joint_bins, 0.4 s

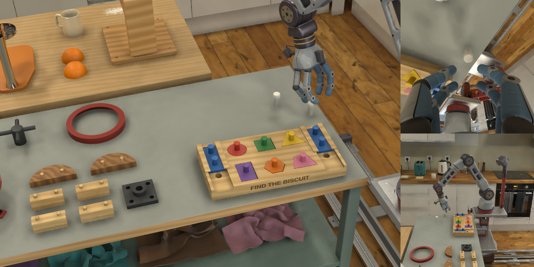R joints 71 27 109 -3 64 83, 422 -414 83, -15 31 -94, -89 -46 -1, 38, tips 18 -27 146, 18 27 147, -18 27 146, -18 -27 146. Torso joints 383. Base. Camera 1068 931 1126, -17 -76 -62, -97 26 -5

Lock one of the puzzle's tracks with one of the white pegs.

129 132 127 128 125 128 77 128 128 128 128 128 128 128 128 128 128 128 128 128 128 128 128
